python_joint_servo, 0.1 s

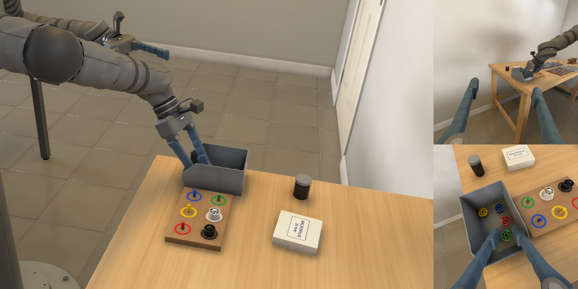R joints 88 20 -117 88 -153 82 85, 658 -130 32, 53 -23 -82, -40 -92 0, 29. L joints -24 44 6 124 118 -28 112, 474 247 154, 75 -66 -7, -66 -74 -12, 124. Camera 661 -1083 690, 3 85 -52, 100 2 8
right.servo_j([1.535, 0.344, -2.034, 1.541, -2.665, 1.438, 1.481])
right.gripper.move(0.029)
left.servo_j([-0.410, 0.774, 0.106, 2.156, 2.068, -0.489, 1.961])
left.gripper.move(0.124)

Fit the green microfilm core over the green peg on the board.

right.servo_j([1.517, 0.339, -2.036, 1.528, -2.676, 1.428, 1.488])
